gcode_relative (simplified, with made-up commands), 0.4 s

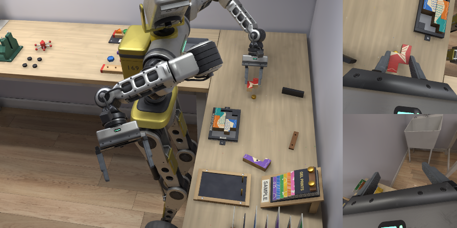R 83 -615 435, 45 -77 -46, -87 -50 -2, 110. L 377 217 84, 1 -53 -85, -100 -1 0, 48. Base. Camera 380 -1206 1250, -20 69 -69, 98 21 -7

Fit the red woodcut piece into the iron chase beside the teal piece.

T2 G91 G1 X-15.7 Y-27.0 Z-0.2 A0.0 B-0.1 C-16.7 S38.3
